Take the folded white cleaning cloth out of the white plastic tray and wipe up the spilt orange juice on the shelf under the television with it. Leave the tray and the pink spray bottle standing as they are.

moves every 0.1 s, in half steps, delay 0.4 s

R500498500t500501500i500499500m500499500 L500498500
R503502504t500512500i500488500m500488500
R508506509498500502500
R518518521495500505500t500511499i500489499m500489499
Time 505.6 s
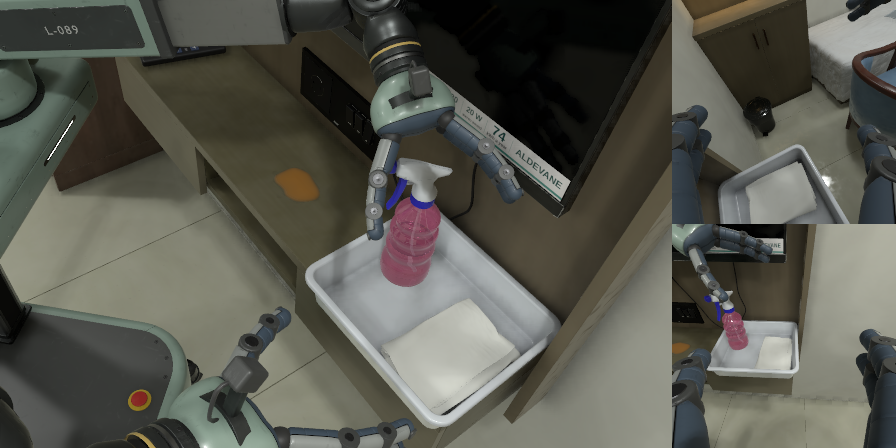C549 R509622312572535560566495425126t500425646i512574647m488574647e446605291 L538622362530548418405525479126t500575645i512426647m488426647e495598416

R530530533493502507500t500503500i500502500m500502500
R545546549491502508500t500504502i500496501m500496501
R558560561490502510500t500499500i500497500m500497500
R568570571488502510500t500501499i500497499m500497499
R571572577488504510500t500502499i500498499m500498499
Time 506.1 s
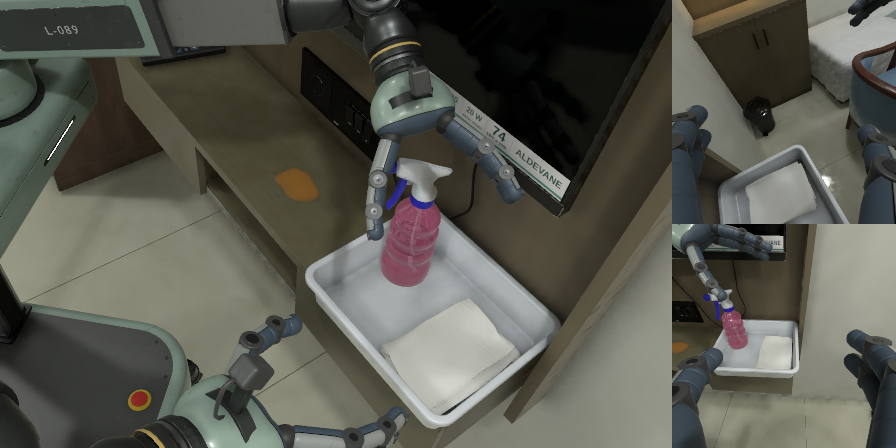C549 R511624314571537560566495425106t500438646i512561647m488561647e449606294 L538622362530548418405525479126t500575645i512426647m488426647e495598416

R571574579490504510500t500507501i500495501m500495501
R571574579489504508500t500518501i500487501m500487501
R571576579491504508500t500503500i500496500m500496500
R571576579491504506500t500495499i500504499m500504499
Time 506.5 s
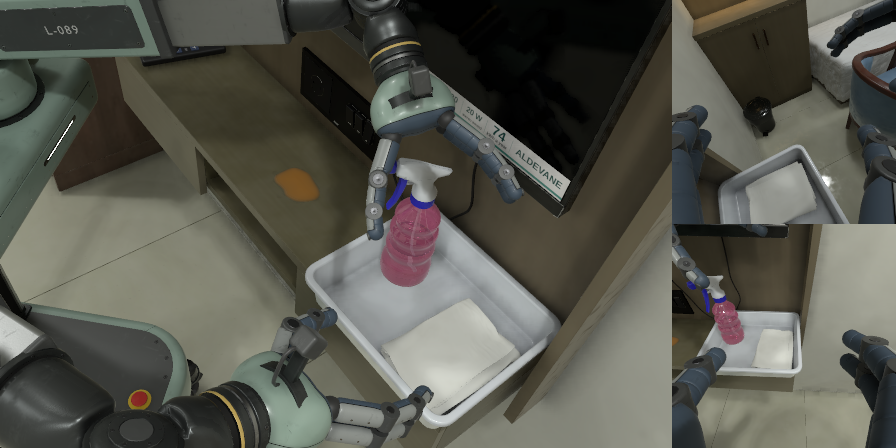C549 R521635325569545556565494425103t500439646i512559647m488559647e459611304 L538622362530548418405525479126t500575645i512426647m488426647e495598416

R571576579493504505500
R569578579492504503500
R567578579494504503500
R567578577494506503500
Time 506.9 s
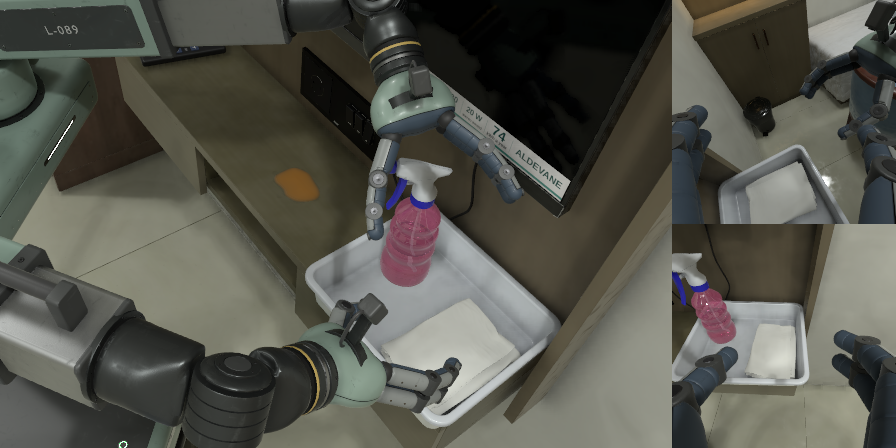C549 R534649338568552552564493423085t500449647i512551647m488551647e470619317 L538622362530548418405525479126t500575645i512426647m488426647e495598416

R567580577494506503500
R564582574494508503500
R554580565495508505500
R544572553495508505500
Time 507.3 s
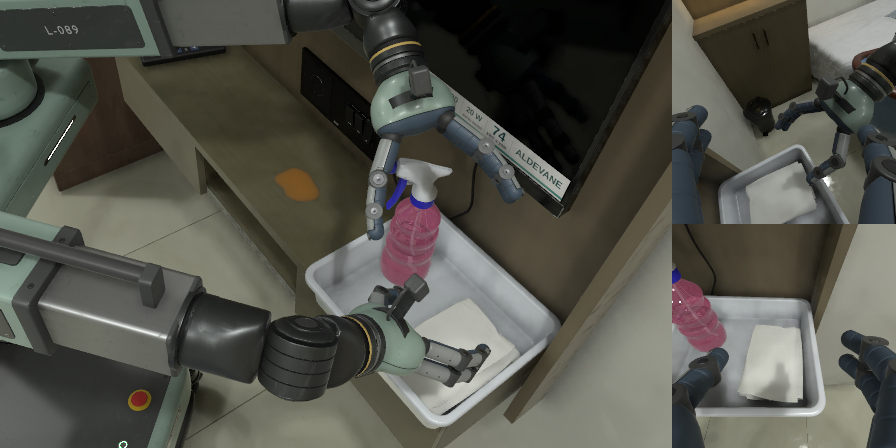C549 R546663352568555548563491422100t500441646i512558647m488558647e482629329 L538622362530548418405525479126t500575645i512426647m488426647e495598416

R531558535495508505500
R518542521496506503500
R508524511
R503510504498502500500
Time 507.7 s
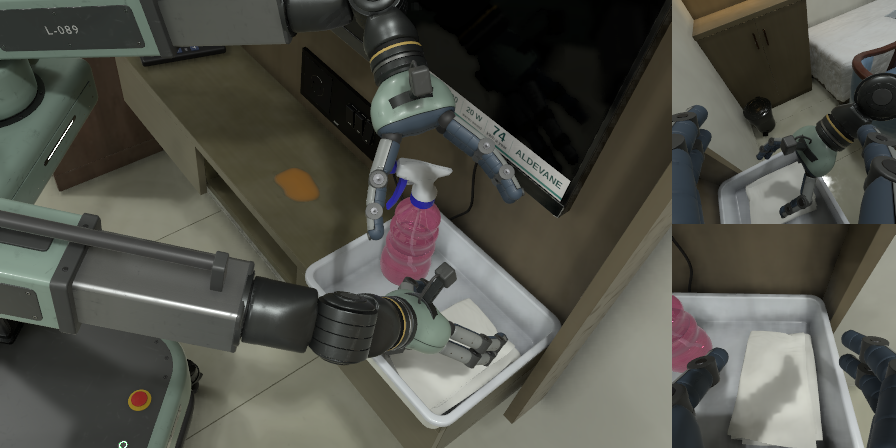C549 R557678364568559544559490420100t500441646i512558647m488558647e491639341 L538622362530548418405525479126t500575645i512426647m488426647e495598416

hold
hold
hold
hold
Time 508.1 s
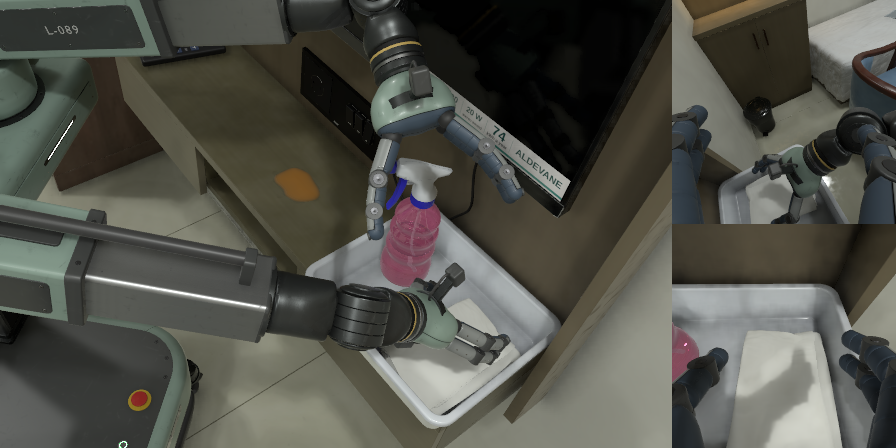C549 R560685368569561540557490418100t500441646i512558647m488558647e494643345 L538622362530548418405525479126t500575645i512426647m488426647e495598416

hold
hold
R500496500
hold
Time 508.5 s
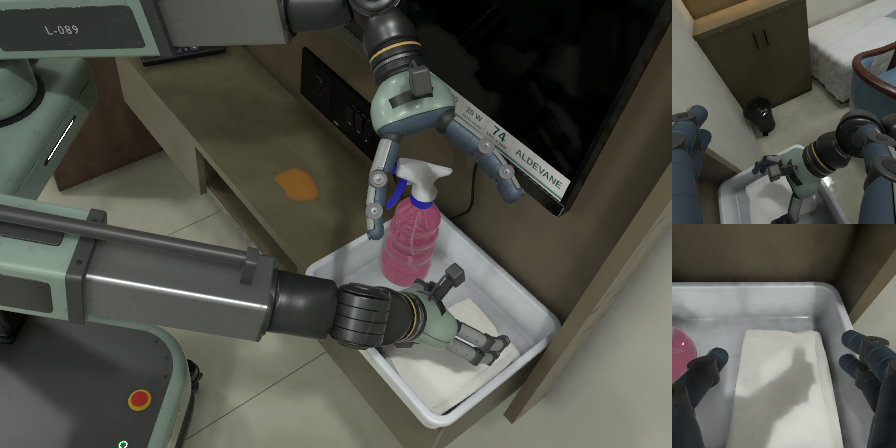C549 R560685368569561540557489418100t500441646i512558647m488558647e494643345 L538622362530548418405525479126t500575645i512426647m488426647e495598416

hold
hold
R500504502
R505514503
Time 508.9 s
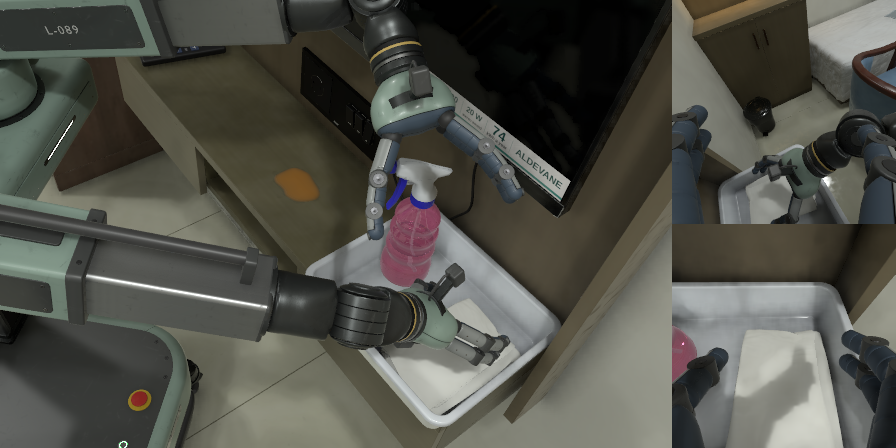C549 R560685368569561540557489418100t500441646i512558647m488558647e494643345 L538622362530548418405525479126t500575645i512426647m488426647e495598416

R510530508
R514546512
R517556513
R516562511
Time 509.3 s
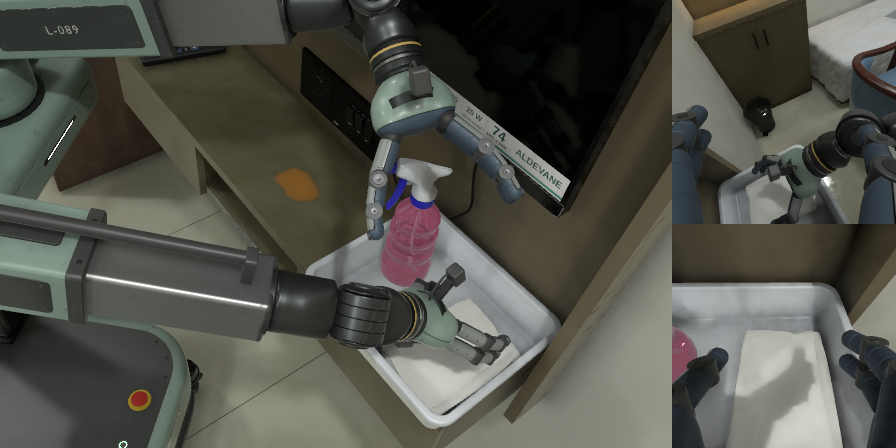C549 R560685368569561540557489418100t500441646i512558647m488558647e494644345 L538622362530548418405525479126t500575645i512426647m488426647e495598416

R510556510
R505548505
R503534504
R500522500
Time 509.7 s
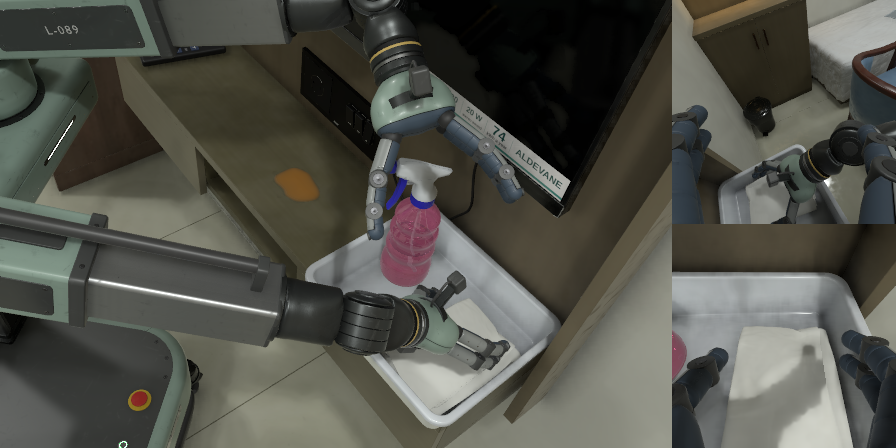C549 R563694370569561540557489418100t500441646i512558647m488558647e497651347 L538622362530548418405525479126t500575645i512426647m488426647e495598416

R500512500
hold
hold
R500502500
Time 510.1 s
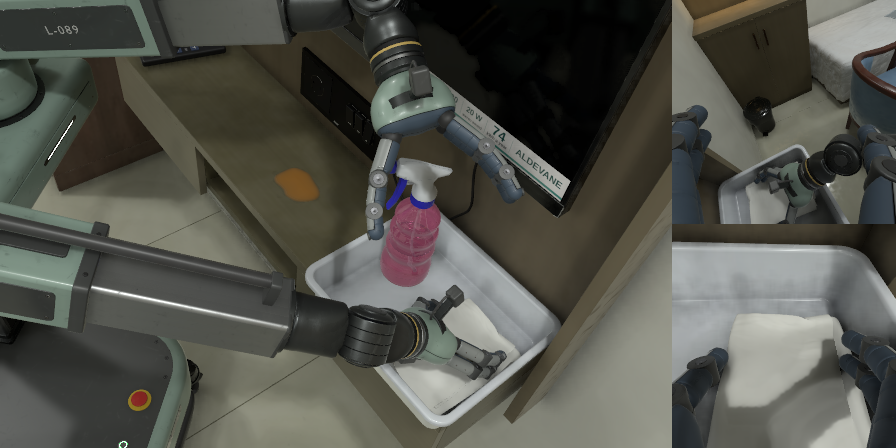C549 R564702371569561540557489418100t500441646i512558647m488558647e498657347 L538622362530548418405525479126t500575645i512426647m488426647e495598416

R500498500
Rt500500499
hold
hold
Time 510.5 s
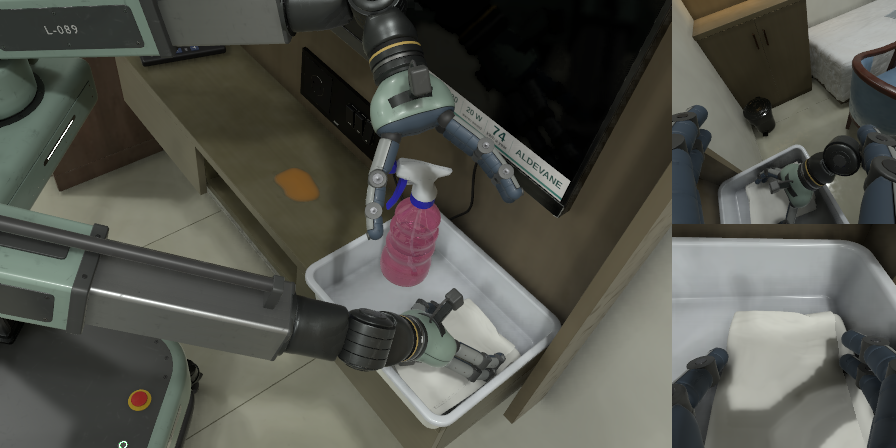C549 R564702371569560540556491418100t500441646i512558647m488558646e498658347 L538622362530548418405525479126t500575645i512426647m488426647e495598416

Rt500506500i500495500m500494500
hold
Ri500495500
Ri500495500m500494500
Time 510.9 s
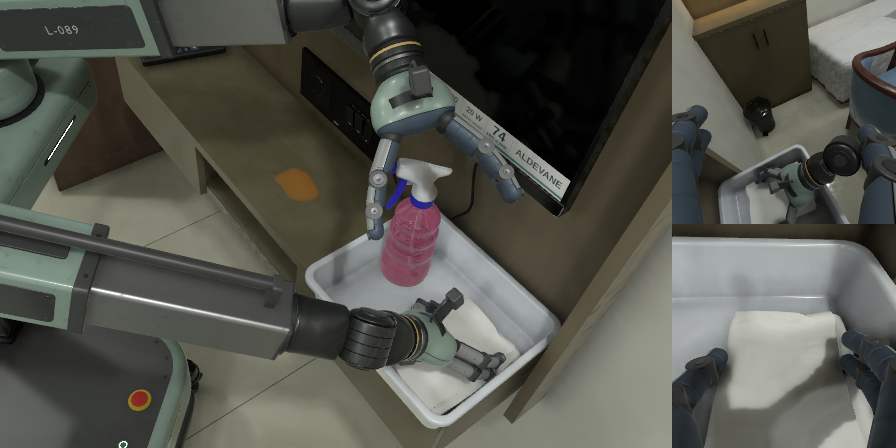C549 R564702371569561540556490418100t500441645i512558647m488558646e498657347 L538622362530548418405525479126t500575645i512426647m488426647e495598416

Ri500495500m500494500
Rt500497500i500495500m500494500
Ri500495500m500494500
Ri500495500m500494500
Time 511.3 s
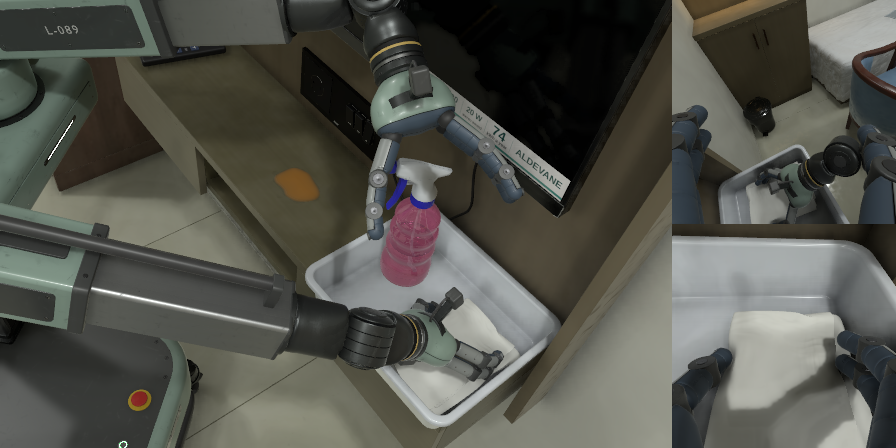C549 R564702371569561540557490418091t500446645i512553646m488554646e498657347 L538622362530548418405525479126t500575645i512426647m488426647e495598416

Ri500495500m500494500
Ri500495500m500494500
Ri500495500m500494500
Ri500495500m500494500
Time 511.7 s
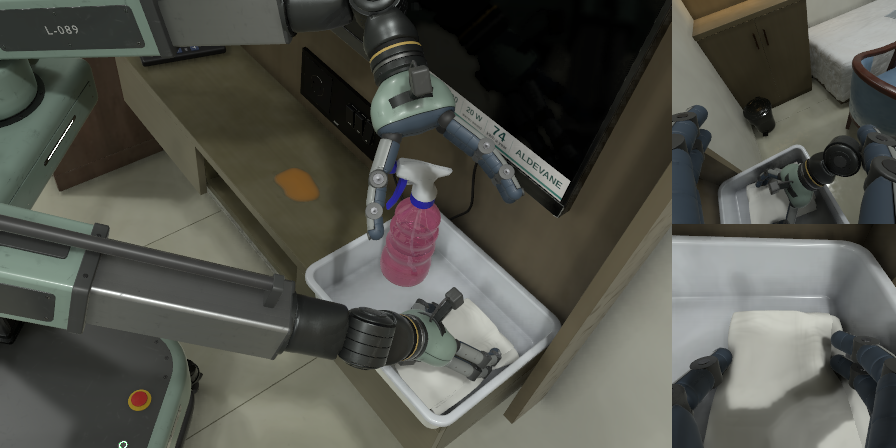C549 R564702371569561540557489418087t500444645i512547646m488548646e498657347 L538622362530548418405525479126t500575645i512426647m488426647e495598416

Ri500495500
Ri500495500m500495500
Ri500495500m500495500
Ri500495500m500500501
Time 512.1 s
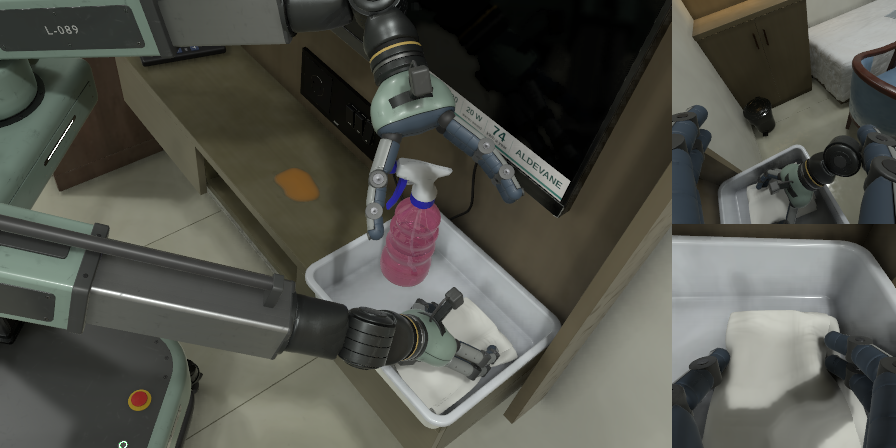C549 R564702371569561540557489418083t500443645i512542646m488544646e498657347 L538622362530548418405525479126t500575645i512426647m488426647e495598416

Ri500495500
Ri500495500
Ri500495500
Ri500495500
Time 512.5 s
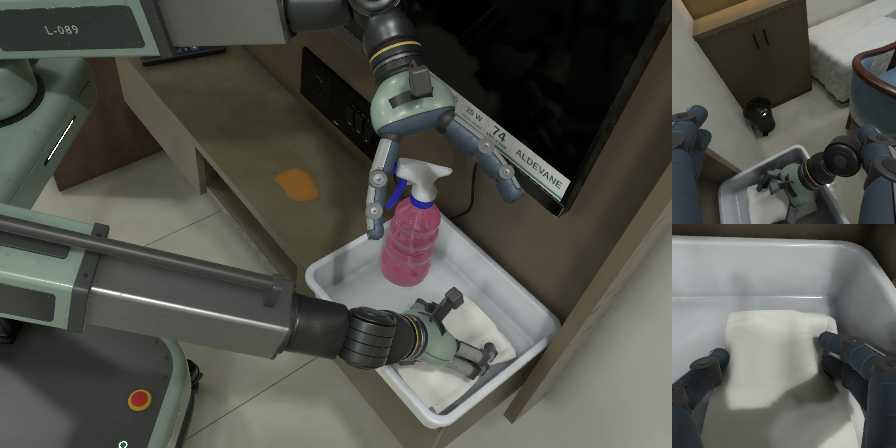C549 R564702371569561539557489418079t500442645i512536646m488541646e498657347 L538622362530548418405525479126t500575645i512426647m488426647e495598416

Ri500495500
Ri500495500
Ri500495500
Ri500495500
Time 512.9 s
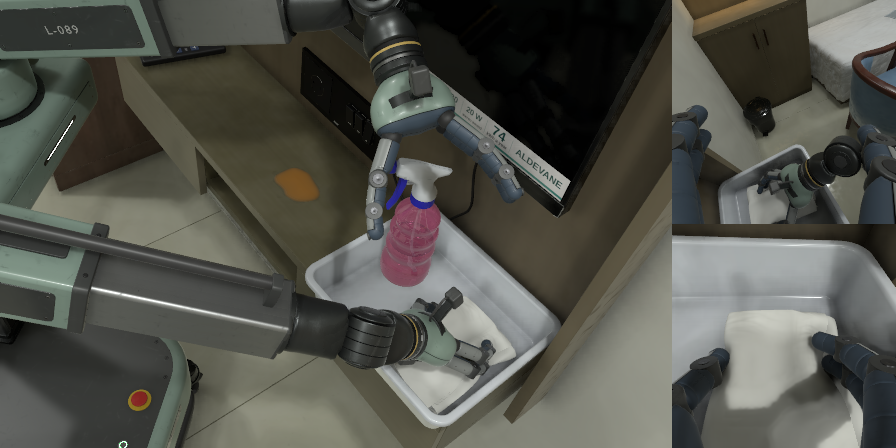C549 R564702371569561539557489418077t500443645i512531647m488542647e498657347 L538622362530548418405525479126t500575645i512426647m488426647e495598416

Ri500495500
Ri500495500
Ri500495500
Ri500495500
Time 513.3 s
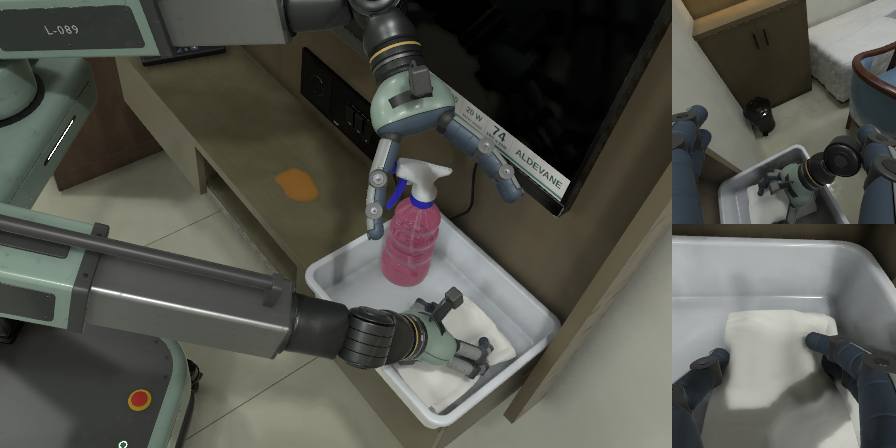C549 R564702371569561539556489418074t500442645i512525646m488542647e498657347 L538622362530548418405525479126t500575645i512426647m488426647e495598416

Ri500495500
Ri500495500
Ri500495500
Ri500495500
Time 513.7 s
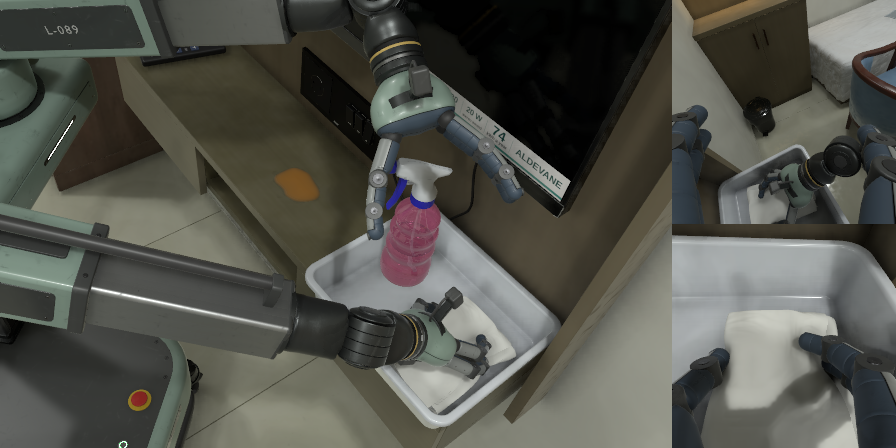C549 R564702371569561539556489418071t500442645i512519646m488542647e498657347 L538622362530548418405525479126t500575645i512426647m488426647e495598416

Ri500495500
Ri500495500
Ri500495500
Ri500495500
